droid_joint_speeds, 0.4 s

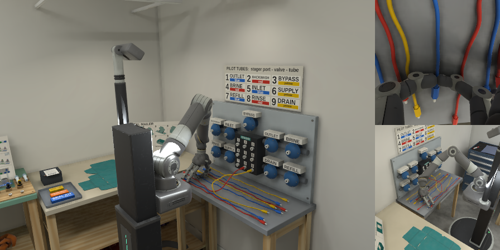R joints -12 47 29 98 -40 50 -134, 522 324 3, -4 4 -100, -99 10 5, 0, tips 0 -13 156, 30 120 161, 0 7 159, -30 120 161. Torso joints 721. Base. Camera -611 -1155 810, 56 80 -23, 81 -58 -4

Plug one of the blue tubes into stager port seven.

[0.00, 0.01, 0.00, -0.01, 0.00, 0.00, 0.00, 1.00, 0.000, 0.000, 0.000, 0.000, -0.018, 0.013, 0.000, 0.000, 0.000, 0.000, -0.018, 0.012, 0.000, 0.000, 0.000, 0.000]
